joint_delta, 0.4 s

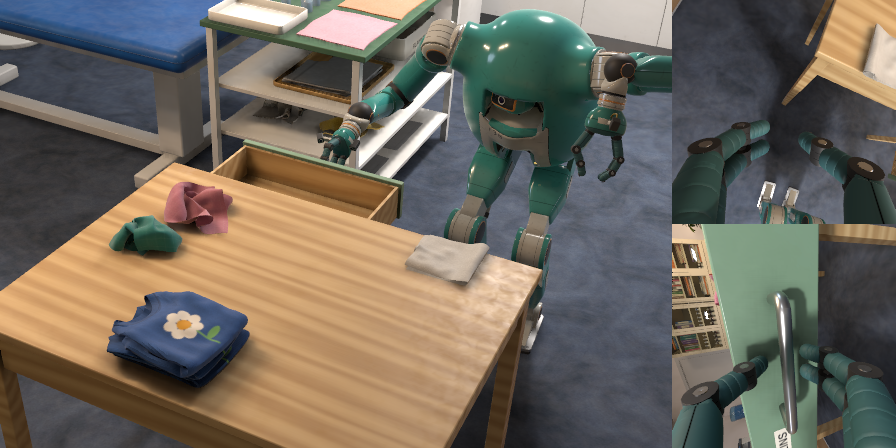R joints 2 30 25 132 -148 33 8, 472 -407 705, 95 1 -30, -30 2 -95, 32, tips 0 -25 145, 12 24 146, -12 24 147. L joints 149 100 -93 124 -86 81 -15, 510 292 920, 42 0 -91, 30 -94 14, 30, tips 0 24 145, 12 -23 147, -12 -23 147. Torso joints 278. Base. Camera 2437 580 1978, -75 -36 -55, -45 89 2

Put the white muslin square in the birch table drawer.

R466506528552514568522502t500498500i500500500m500500500 L500500500500500500500501t500501500i500499500m500500500 B500500500
